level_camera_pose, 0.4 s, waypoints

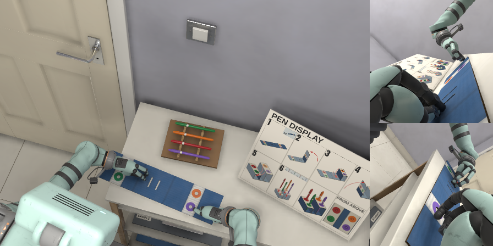R 128 1673 520, -8 97 22, -91 -16 38, 30, tips 14 9 91, 13 67 91, 5 36 62. L -88 1667 653, 63 76 -14, -74 65 17, 0, tips 11 -41 102, 19 -41 105, 3 -43 105. Base. Camera 1678, 3 89 46, 100 -3 0
R532918380492597522409484538030t500500500i500500500m500500500 L478917413563576486426565517000t500500500i500500500m500500500 B500500500

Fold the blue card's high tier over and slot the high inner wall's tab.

R532918380491597522409483538015t499505498i500499500m500501500 L478919413563577486425564517000t502501501i499505498m501505499
